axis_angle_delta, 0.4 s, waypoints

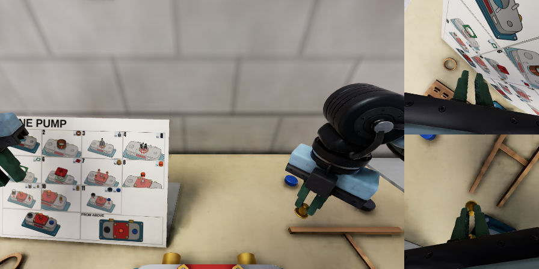R 423 -221 122, 0 0 -100, -75 -66 0, 12. L 441 386 186, 1 0 -100, 50 -87 0, 14. Base. Camera 236 0 407, 86 0 -51, 0 -100 0

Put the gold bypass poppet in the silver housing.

right position: -4.2 8.5 1.2; rotation: 0.66 0.44 0.61 0.5; gripper: 0.1
left position: 0.0 0.0 0.0; rotation: -0.24 0.97 0.04 0.7
base: -0.1 0.0 0.0
